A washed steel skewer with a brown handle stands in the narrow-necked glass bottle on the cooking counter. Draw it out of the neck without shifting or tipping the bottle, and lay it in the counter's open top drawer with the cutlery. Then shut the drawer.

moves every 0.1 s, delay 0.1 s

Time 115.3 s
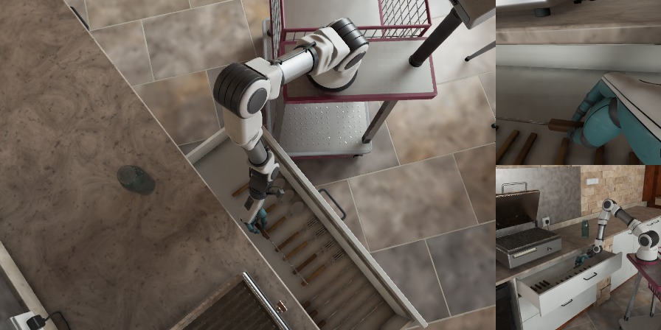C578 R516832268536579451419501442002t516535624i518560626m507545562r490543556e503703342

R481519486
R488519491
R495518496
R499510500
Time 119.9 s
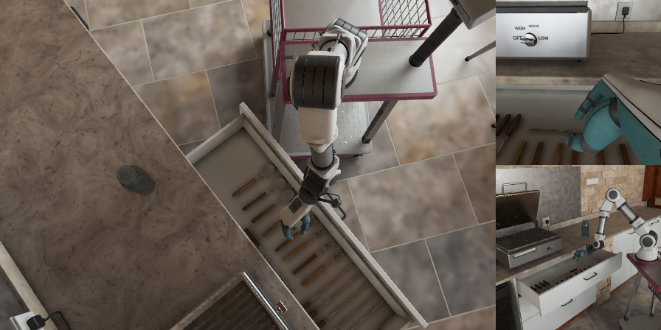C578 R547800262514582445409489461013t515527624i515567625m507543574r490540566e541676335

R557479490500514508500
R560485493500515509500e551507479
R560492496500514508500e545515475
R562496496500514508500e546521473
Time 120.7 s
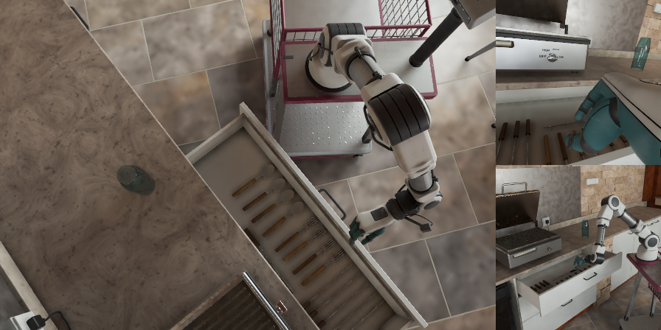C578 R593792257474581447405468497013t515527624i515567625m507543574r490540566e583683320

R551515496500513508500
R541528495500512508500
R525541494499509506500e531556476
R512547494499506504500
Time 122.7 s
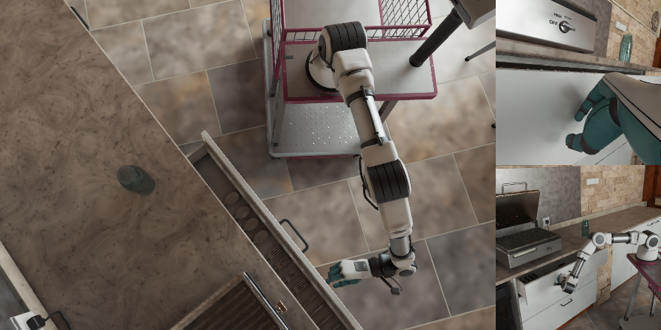C578 R575830221443570457418449526012t515527624i515564625m507543574r490540566e596740295

R457499468498500502500
R460499471498500502500i500507501
R467498476
R475498481
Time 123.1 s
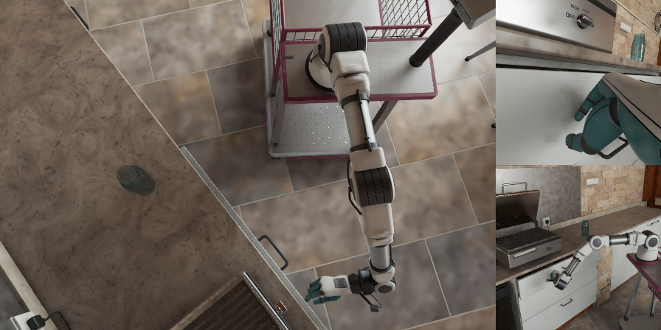C578 R558831208441567455419447527013t515527624i515566626m507543574r490540566e589748293

R481498486i499505500
R486498490
R493498495
Ri500499500
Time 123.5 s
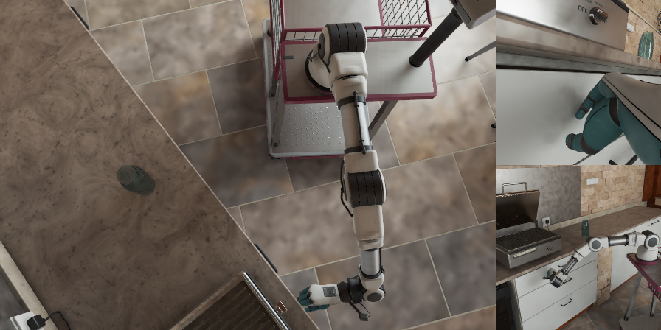C578 R551830203441567455419447527015t515527624i514569625m507543574r490540566e585752293

hold
hold
R508494506t500497500i501503500
R517489513501499499500t500494500i501508500
R528484521502499498500t500492500i500508500
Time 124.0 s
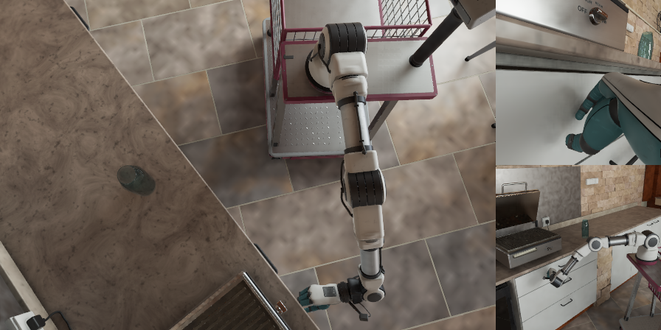C578 R552830203441567455420447527015t515526624i515569625m507543574r490540566e585752293

R533481526502500497500i500504500
R534481528502500497500t500492500i500506500
R532482527502500497500i500504500
R527486521502500497500t500493500i500506500
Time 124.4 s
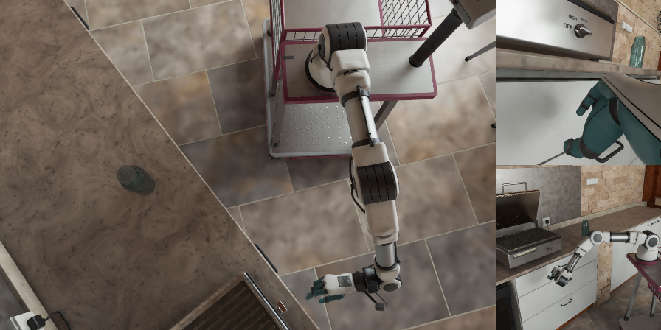C578 R564824213444570456418449525027t515517624i515577625m507543574r490540566e589738294

R519489516502501498500
R510493509
hold
hold
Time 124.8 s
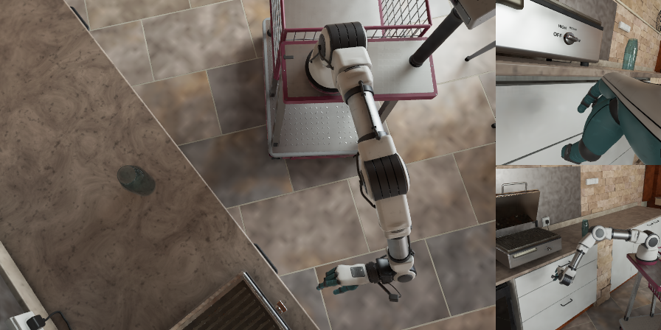C578 R572820219445572458416451524037t515511624i515582625m507543574r490540566e591730296

hold
hold
hold
hold
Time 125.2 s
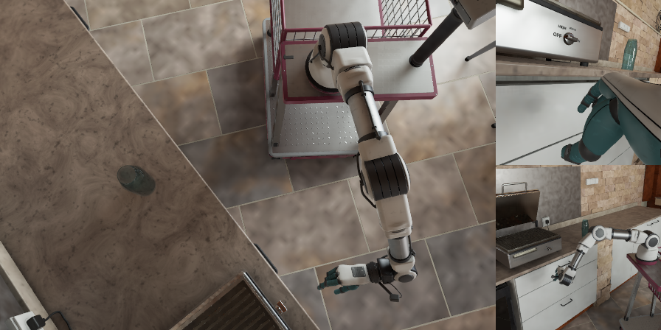C578 R572820219445572458416451525037t515511624i515583625m507543574r490540566e591730296

hold
hold
hold
hold
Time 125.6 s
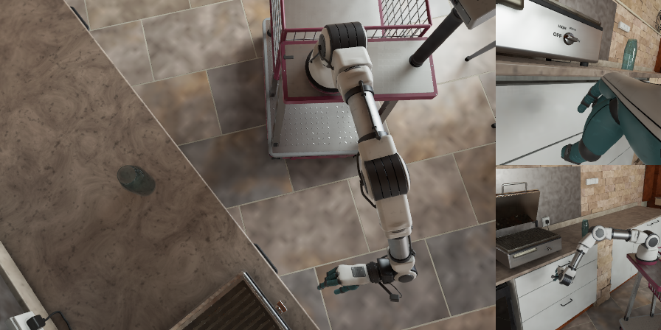C578 R572820219445572458416451525037t515511624i515583625m507543574r490540566e591730296

done
